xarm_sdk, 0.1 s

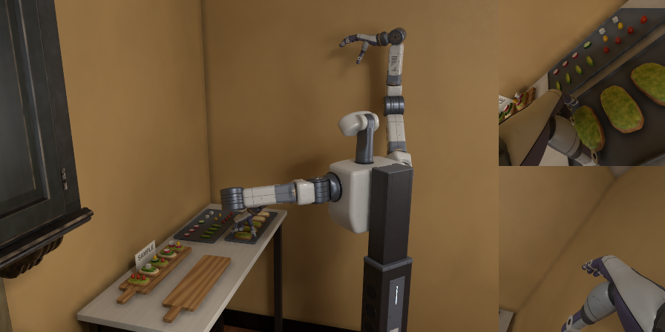R 376 -179 867, 58 37 -73, 63 36 69, 96, tips 15 -12 123, 21 106 124, 4 106 125, -13 107 122, -28 104 102. L 475 367 23, 0 0 -100, -71 -70 0, 71, tips 15 12 123, 15 -105 124, 6 -44 75, -10 -40 66, -22 -39 59. Base. Camera -1286 1208 871, 86 -44 -25, -45 -89 -2
right.set_servo_cartesian([376.4, -178.9, 867.3, 136.5, -1.5, 121.2])
right.set_gripper_position(850)
right.move_thumb(14.9, -12.0, 123.1)
right.move_index(21.1, 105.6, 124.2)
right.move_middle(3.9, 106.3, 125.3)
right.move_ring(-12.5, 106.7, 121.6)
right.move_little(-28.1, 104.4, 102.2)
left.set_servo_cartesian([474.5, 366.7, 22.5, 179.9, 0.0, -45.3])
left.set_gripper_position(633)
left.move_thumb(15.2, 12.1, 123.1)
left.move_index(15.3, -105.2, 123.9)
left.move_middle(6.0, -43.5, 74.5)
left.move_ring(-10.1, -40.1, 66.3)
left.move_little(-21.5, -39.1, 59.3)
base.move(0.0, 0.0, 0.0)

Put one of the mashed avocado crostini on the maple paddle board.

right.set_servo_cartesian([375.9, -179.1, 867.2, 136.5, -1.5, 121.2])
left.set_servo_cartesian([474.0, 367.4, 17.6, 180.0, -0.1, -45.3])
left.set_gripper_position(477)
left.move_thumb(15.2, -1.4, 124.7)
left.move_index(15.3, -92.7, 125.5)
left.move_middle(6.2, -43.9, 73.8)
left.move_ring(-10.1, -40.1, 66.6)
left.move_little(-20.5, -38.6, 60.0)
base.move(0.1, 0.0, 0.0)
